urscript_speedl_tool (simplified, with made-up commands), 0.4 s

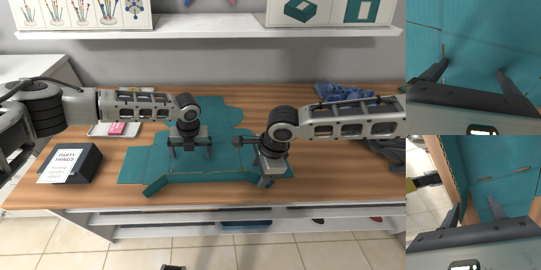R 169 457 258, 0 100 1, -4 -1 100, 60. L -42 486 349, 0 100 1, 100 0 3, 110. Base. Head 4 48. Camera 501, 0 74 67, 100 0 0

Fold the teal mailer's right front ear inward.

right: speedl(in_tool([0.025, 0.152, 0.026, 0.02, 0.00, -0.01]), a=5)
right: rq_move(115)
left: speedl(in_tool([0.000, 0.000, 0.000, 0.00, 0.00, 0.00]), a=5)
left: rq_move(0)
set_base([0.000, 0.000, 0.000])
set_head([0.00, 0.00])
